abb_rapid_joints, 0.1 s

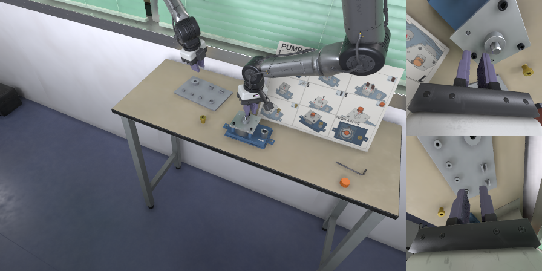R joints -38 43 -57 109 2 -60 -24, -113 -219 148, -26 3 -97, -97 0 26, 20. L joints -27 20 -73 89 -22 -63 -42, -96 58 87, 0 0 -100, 82 -57 0, 16. Torso joints 761. Base. Camera 624 460 798, -51 -45 -73, -66 75 0
T_ROB_R: MoveAbsJ [-38.4,43.3,-56.8,109.5,1.5,-59.9,-24.5], vmax, fine, tool0;
T_ROB_R: g_MoveTo 20.2;
T_ROB_L: MoveAbsJ [-26.8,20.3,-72.9,88.6,-22.1,-63.1,-41.8], vmax, fine, tool0;
T_ROB_L: g_MoveTo 16.2;
Set_torso [761.2];
Set_base [0.0,0.0,0.0];

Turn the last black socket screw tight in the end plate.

T_ROB_R: MoveAbsJ [-38.3,43.1,-56.8,109.2,1.5,-59.7,-24.5], vmax, fine, tool0;
T_ROB_L: MoveAbsJ [-33.0,17.7,-63.5,88.1,-25.6,-60.1,-19.7], vmax, fine, tool0;
Set_torso [762.4];
